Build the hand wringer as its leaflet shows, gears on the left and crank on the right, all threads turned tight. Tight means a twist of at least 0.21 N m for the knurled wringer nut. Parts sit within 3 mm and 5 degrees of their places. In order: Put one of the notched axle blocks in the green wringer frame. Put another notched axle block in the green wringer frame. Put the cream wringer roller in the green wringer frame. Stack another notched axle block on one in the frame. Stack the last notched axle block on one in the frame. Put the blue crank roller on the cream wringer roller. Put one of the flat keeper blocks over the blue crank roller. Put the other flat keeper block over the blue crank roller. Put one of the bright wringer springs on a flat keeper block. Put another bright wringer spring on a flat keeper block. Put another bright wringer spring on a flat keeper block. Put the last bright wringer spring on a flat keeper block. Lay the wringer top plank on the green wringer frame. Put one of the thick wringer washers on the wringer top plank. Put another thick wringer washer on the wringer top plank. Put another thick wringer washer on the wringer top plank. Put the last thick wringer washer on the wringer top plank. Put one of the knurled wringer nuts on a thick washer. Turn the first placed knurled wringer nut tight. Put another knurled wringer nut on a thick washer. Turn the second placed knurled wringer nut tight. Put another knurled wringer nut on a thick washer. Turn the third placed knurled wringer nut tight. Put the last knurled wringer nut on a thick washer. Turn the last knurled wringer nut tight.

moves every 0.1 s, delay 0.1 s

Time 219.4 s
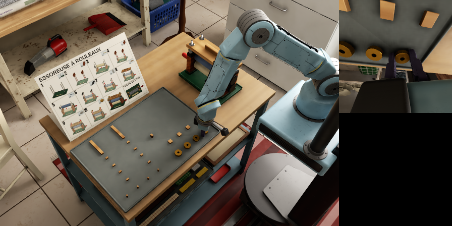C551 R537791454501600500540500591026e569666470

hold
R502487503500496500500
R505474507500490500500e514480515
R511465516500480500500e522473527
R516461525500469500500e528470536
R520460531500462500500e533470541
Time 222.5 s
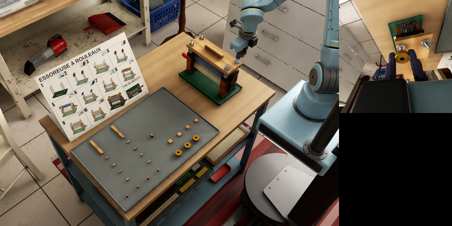C551 R578735517501600500425500433026e642635520

hold
hold
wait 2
R496505505
R493509509
R494509507
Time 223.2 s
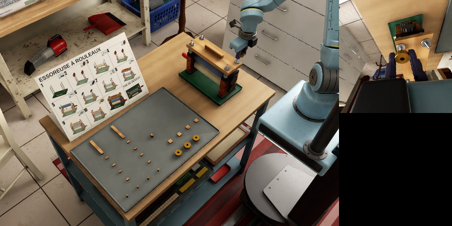C551 R577736518501600500425500434026e641636521

R498506501
R500504498
R501504499
R501505500
R500506500
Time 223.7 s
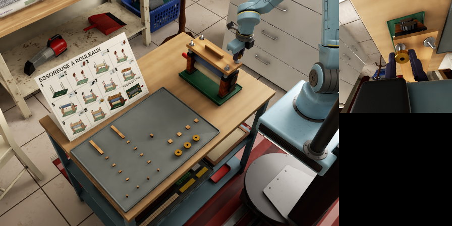C551 R576739519501600500425500434026e639637524

R500510500500500500500
R500511500500502500500
R501507499500512500500
R502502497500525500500
R502501495500539500500
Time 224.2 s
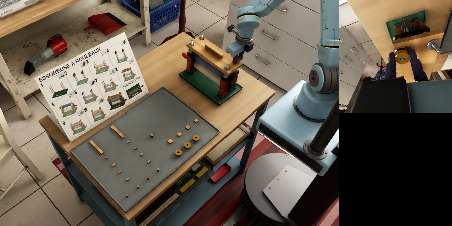C551 R576743519500600500420500439026e636638525

R502501494500550500500
R501501493500554500500
R500501493500556500500
R498501494500555500500
R497501494500556500500
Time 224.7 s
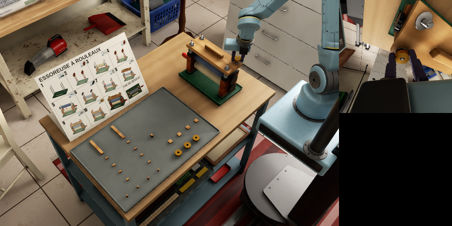C551 R576743516500600500403500524026e633634514

R496501495500556500500
R495501496500555500500e491498489
R495501497500556500500
R494501498500555500500
R494501499500555500500
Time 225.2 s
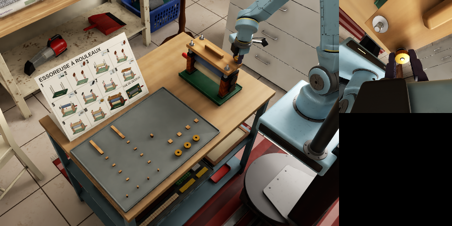C551 R574743514500600500473500596026e628632506

R494501500500557500500
R495501502500557500500
R495501503500555500500
R496501503499555500500
R497501504499558500500
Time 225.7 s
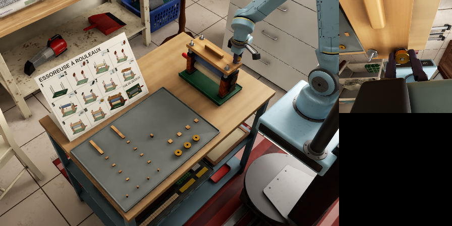C551 R571744515500600501570500572026e623631501

R498501505500558500500
R500501505500558500500
R501501505500558500500
R502501505500558500500
R503501504500559500500e498500496
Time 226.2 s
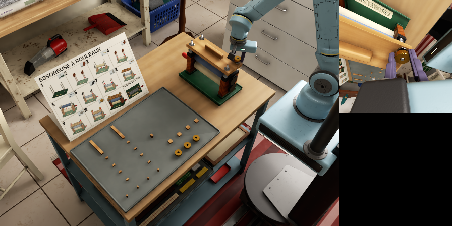C551 R570744518501600501596500472026e620631496

R505500503500558501500
R505500502500558501500
R506500501500557500500
R505500500500548500500
R503500499500529500500
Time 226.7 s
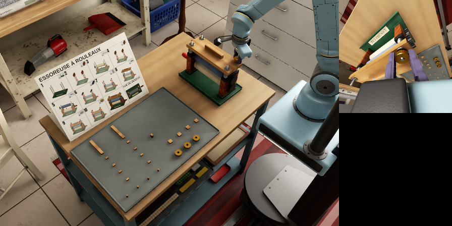C551 R573744521501600500520500402026e619631493

hold
hold
R500500499500500500510
hold
hold
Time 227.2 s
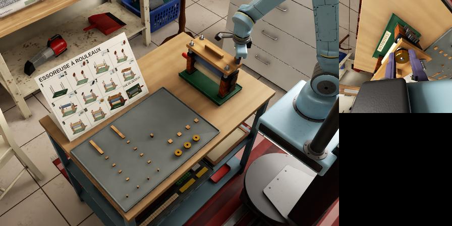C551 R574744521501600500494500400026e619631491

hold
hold
R499500501500496500500
R499498503500490500500
R497498503500475500500
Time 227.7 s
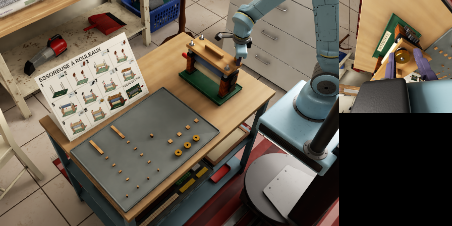C551 R573744521501600500496500400036e618631492

R494499500500456500500
R491500497500444500500
R492500495500441500500
R494500494499441500500
R496500493500441500500
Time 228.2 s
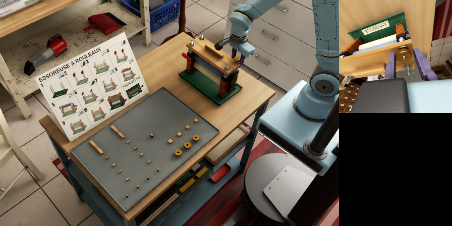C551 R570743520500600501569500428036e619631495

R497500492500441500500
R499500490500441500500
R501501491500442500500e506500509
R503500492500443500500
R505500493500443500500
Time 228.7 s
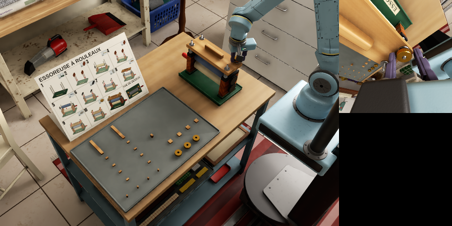C551 R569743516500600500595500530036e621631499

R506500494500443500500
R507500495500445500500
R508500497500444500500
R508500499500445500500
R508500501500446500500
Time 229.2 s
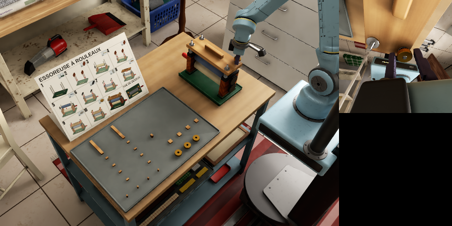C551 R572743513500600500519500598036e626631502

R508500502500448500500e510501511
R507500503500448500500e511502513
R506500505500447500500e510502514
R505500506500446500500e510503515
R504500507500445500500e510504518
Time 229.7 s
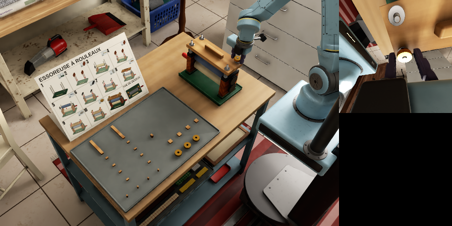C551 R576743514501600500427500569036e631632508

R503501508500446500500
R501500508499444500500
R499500508499444500500
R497500508500445500500
R496500505500457500500
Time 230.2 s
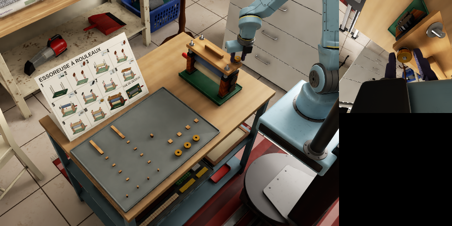C551 R577743518501600500405500470036e636635520

R495500502500472500464
R497500500500485500500
hold
hold
R500500500500502500500
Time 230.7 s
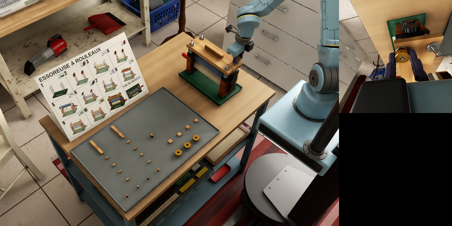C551 R576743519500600500429500430026e637639526

R501500498500519500500
R502501496500541500500
R502501495500553500500
R502501494500554500500
R500501494500555500500
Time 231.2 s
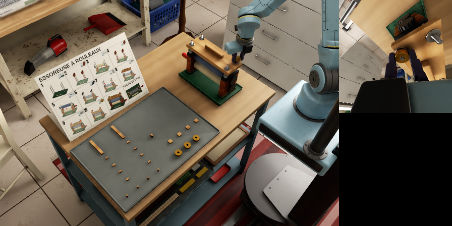C551 R576743518500600500404500473026e635635520

R499501494500556500500
R498501494500556500500
R497501495500555500500
R497501496500555500500
R496501497500554500500
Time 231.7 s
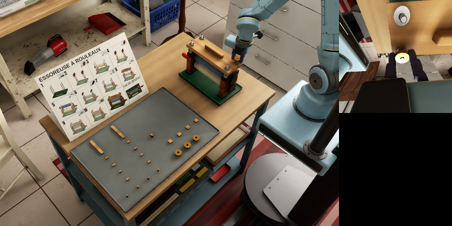C551 R575743515500600500429500570026e630632508

R496501498500555500500e492499491
R495501499500556500500e492500493
R495501500500555500500
R496501501500555500500
R496501502500556500500
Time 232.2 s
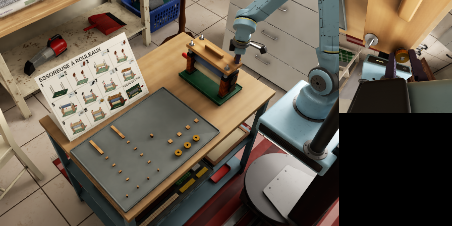C551 R572743514500600500524500597026e626631503

R497501503500556499500
R498501504500557499500
R499501505500558500500
R500501505499558500500
R501501505499557500500
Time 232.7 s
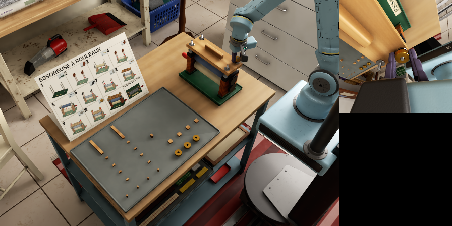C551 R570743517500600501597500524026e621631498

R502501505500559500500
R503501504500558500500
R504501504499558500500
R505501503499558500500
R505501502500556500500e500499495
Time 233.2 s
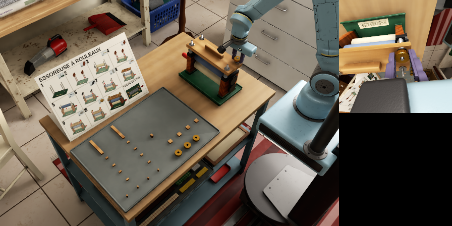C551 R571743520500600500567500425026e619631494

R505500501500549500500
R504501500500538500500
R502500500500520500500
R500500500500506500500
hold
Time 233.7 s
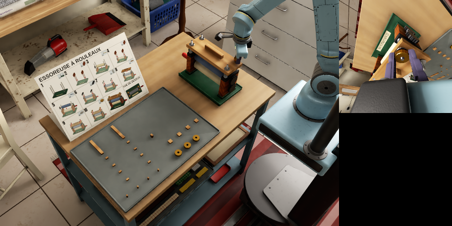C551 R574743521500600500495500400026e619631491

hold
R499500500500500500510
hold
hold
hold
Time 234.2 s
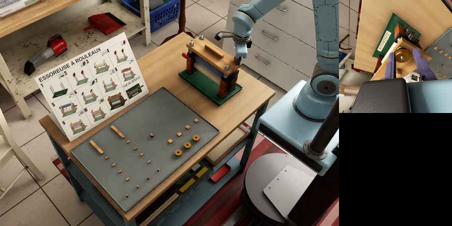C551 R573743521500600500494500400036e619631491

R500501500500499500500
R500500502500494500500
R499500503500486500500
R496500502500467500500
R493500499500450500500
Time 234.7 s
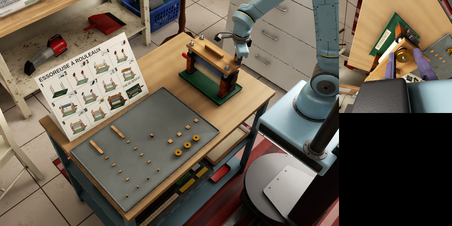C551 R573743521500600500511500401036e619631492

R492500496500443500500
R493500495500441500500
R494500493500441500500
R496500492500442500500
R498500491500443500500
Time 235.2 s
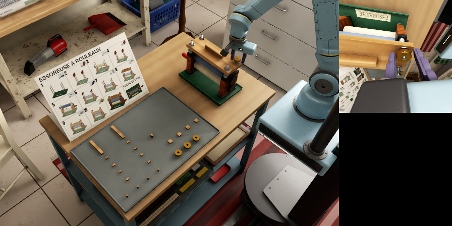C551 R569743519500600500593500463036e619631496

R500500491500442500500
R502500492500442500500
R504500492500442500500e507500509
R505500493500443500500e508500509
R506500495500445500500e508500508
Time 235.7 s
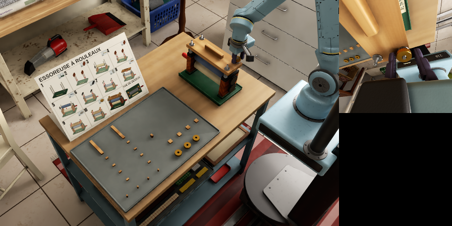C551 R570743514500600500575500566036e622631500

R507500496500445500500
R508500498500445500500
R508500499500446500500
R508500501500448500500
R508500503500448500500
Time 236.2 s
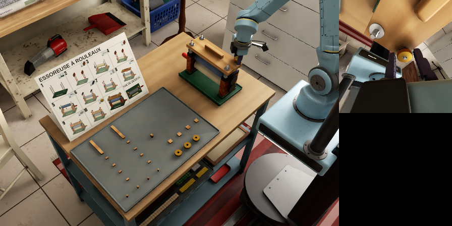C551 R574743513500600500481500598036e627631504

R507500504500447500500
R506500505500446500500
R505500506500445500500e511505519
R504501508500444500500
R502501509500446500500
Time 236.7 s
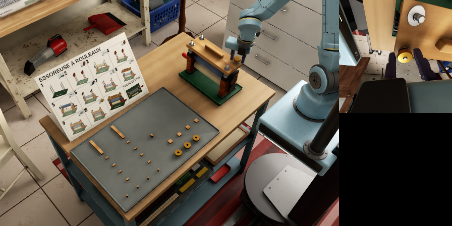C551 R577743515501600500406501534036e632632511

R499500508499445500500
R498500508499445500500
R497500507500449500500
R496500503500463500500
R495500500500477500464
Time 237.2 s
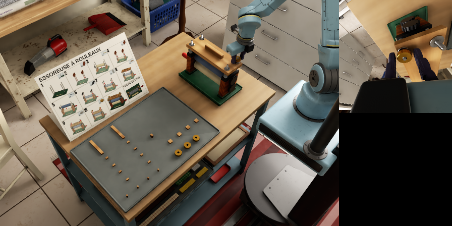C551 R577743519500600500420501440036e637637523

R497500500500490500500
hold
R500500500
hold
hold
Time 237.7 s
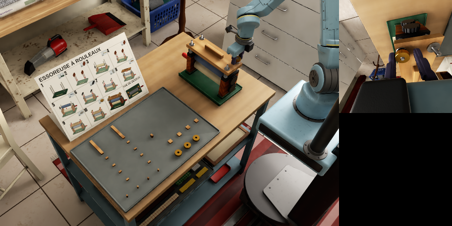C551 R576743520500600500429501430034e637639526

hold
hold
R501500499500507500500
R502500497500527500500
R502500495500546500500
